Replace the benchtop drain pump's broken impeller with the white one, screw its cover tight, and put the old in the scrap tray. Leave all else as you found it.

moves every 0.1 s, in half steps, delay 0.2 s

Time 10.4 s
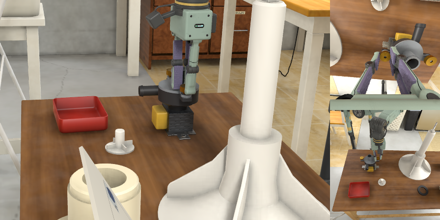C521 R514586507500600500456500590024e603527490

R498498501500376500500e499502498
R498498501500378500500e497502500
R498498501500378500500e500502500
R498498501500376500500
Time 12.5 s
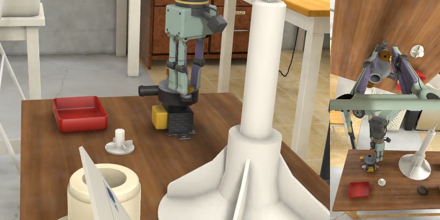C521 R514585507500600500421500438032e603524491

R498500501500624500500
R500500500500624500500
R500500500500626500500e493536490
R500500500500622500500
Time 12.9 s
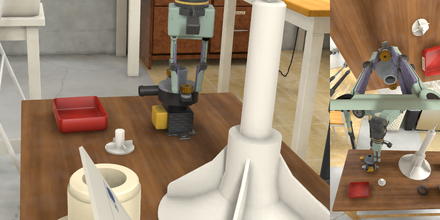C521 R514585507500600500401500511032e603529489

R500500500500622500500
R500502500500622500500
R500500500500626500500
R500500500498622501500
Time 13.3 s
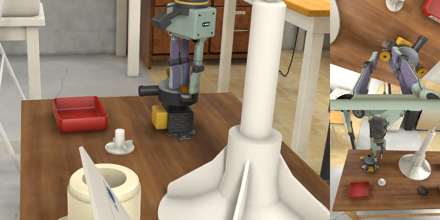C521 R514585507500600500447500585032e602536487

R500500500498622501500e500500500
R500500500500624500500
R500500500500622500500
R500502500500622500500e497506500
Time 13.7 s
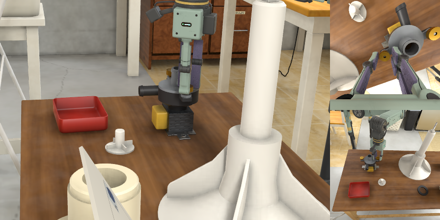C521 R514586507500600500533500594032e601540486

R500500500499626498500e502484503
R500498500500624500500
R500500500500622500500
R500502500500622500500e500498500
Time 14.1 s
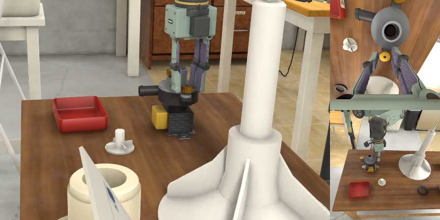C521 R514585507500600500594500533032e601539487

R500500500500622500500e500486503
R500498500500622500500
R500500500500624500500
R500500500500598500483e500500500
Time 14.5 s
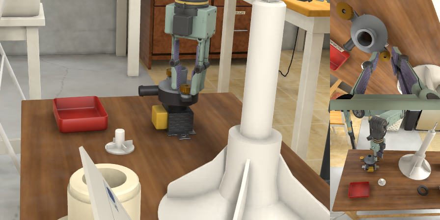C521 R514585507500600500585500447032e601539487

R500500500500550500500
hold
hold
R500502500500500500500
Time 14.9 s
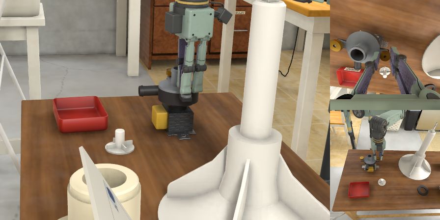C521 R514585507500600500544500410025e601540486

hold
hold
hold
R500500500500474500500
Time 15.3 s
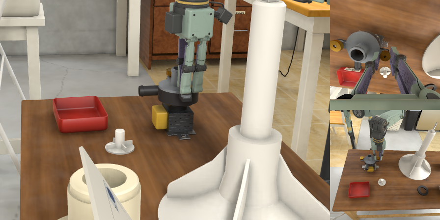C521 R514585507500600500544500410024e601540486

R500500500500426500500
R500500500500390500500
R500500500500378500500
R500500500500376500500
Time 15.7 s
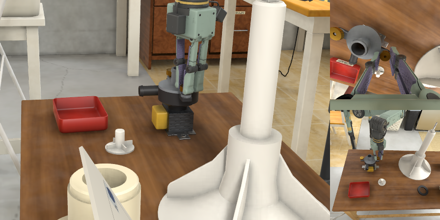C521 R514585507500600500572500430024e601539487

R500500500500376500500
R500500500500376500500
R500500500500376500500
R500500500500378500500
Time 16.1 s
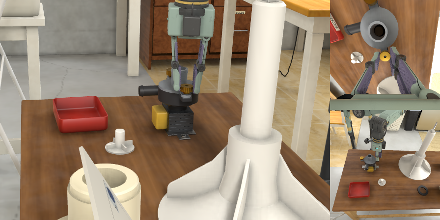C521 R514585507500600500599500513024e602533488

R500500500500378500500e502482506
R500500500500378500500e501494502
R500500500500378500500e500498500
R500500500500374500500e499504498
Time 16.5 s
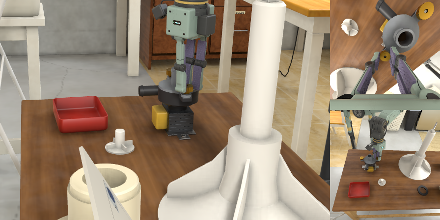C521 R514585507500600500553500585024e603528490

R500500500500376500500
R500500500500376500500e502502499
R500500500500378500500e502502499
R501500502500376500500e502504499
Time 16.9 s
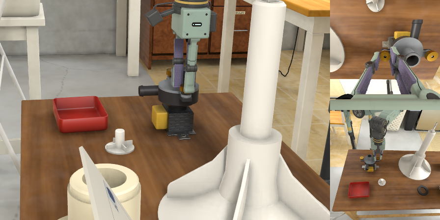C521 R514585507500600500466500594024e603527490

R500500500500374500500e500502500
R500500500500376500500
R500500500500374500500e499504498
R500500500500374500500
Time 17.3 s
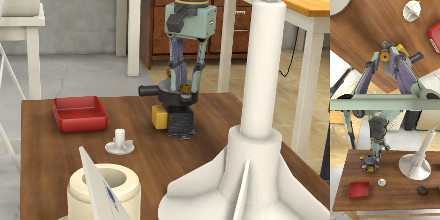C521 R514585507500600500405500532024e603528490

R498500501500378500500e501488504
R498500501500404500500e501494502
R500500500500450500500
hold
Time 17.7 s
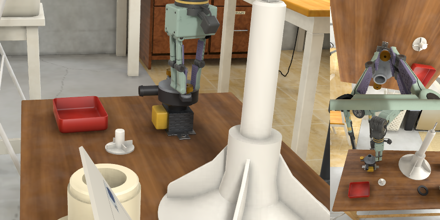C521 R514585507500600500415500447024e603526490

hold
R498500501500500500500
hold
R500500500500500500510
R500500500500500500508
hold
